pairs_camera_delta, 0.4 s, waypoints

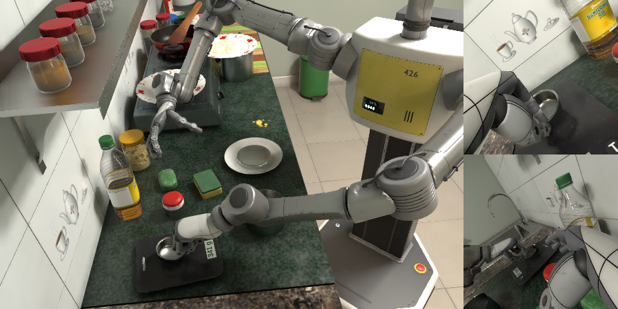R -150 -36 1142, 67 71 -22, -69 49 -53, 104, tips 7 -29 125, 25 131 123, 6 131 124, -11 132 119. L -125 248 987, -27 78 56, 95 14 27, 0, tips 17 -42 133, 18 -56 134, 7 -49 68, -11 -47 60. Camera 843, -8 -78 -62

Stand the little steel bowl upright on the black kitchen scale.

R: position x=+0 y=+0 z=+0 grip=-1 thumb thumb_x=+0 thumb_y=+0 thumb_z=+0 middle middle_x=+0 middle_y=-1 middle_z=+0 | L: position x=+0 y=+1 z=+1 rotation rx=+0.0 ry=+0.0 rz=-0.1 thumb thumb_x=+0 thumb_y=+1 thumb_z=+0 index index_x=+0 index_y=-1 index_z=+0 middle middle_x=+0 middle_y=+0 middle_z=+0 ring ring_x=+0 ring_y=+0 ring_z=+0
